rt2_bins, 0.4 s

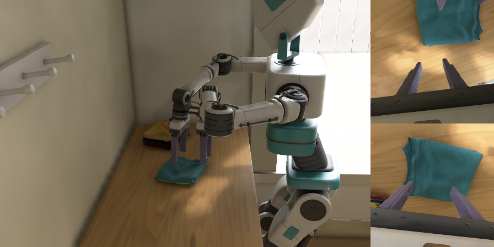R 502 79 70, 7 5 -100, 10 99 6, 100. L 362 190 128, 6 4 -100, -10 -99 -5, 56. Base. Camera 81 1556 887, 23 -89 -40, -97 -24 -4

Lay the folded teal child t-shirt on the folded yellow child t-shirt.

0 130 124 128 129 125 127 70 131 118 127 130 126 128 143 128 128 128
